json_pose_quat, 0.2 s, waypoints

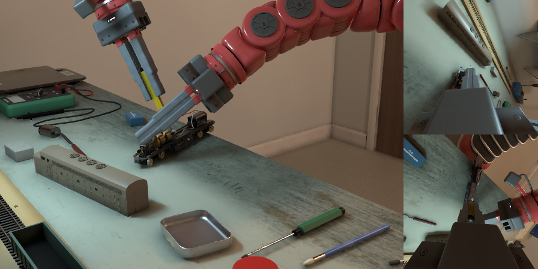R 596 -256 943, -21 39 -90, -45 78 44, 10. L 654 -185 899, 79 -22 -57, 43 -45 78, 0. Camera 991 447 1140, -54 -78 -32, -82 58 -3
{"right": {"position": [0.596, -0.256, 0.943], "rotation": [0.051, 0.252, -0.941, -0.221], "gripper": 0.010}, "left": {"position": [0.654, -0.185, 0.899], "rotation": [0.321, 0.782, 0.415, 0.335], "gripper": 0.000}}

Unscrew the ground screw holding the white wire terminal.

{"right": {"position": [0.592, -0.256, 0.946], "rotation": [0.051, 0.251, -0.941, -0.221], "gripper": 0.001}, "left": {"position": [0.654, -0.185, 0.898], "rotation": [0.320, 0.783, 0.416, 0.334]}}
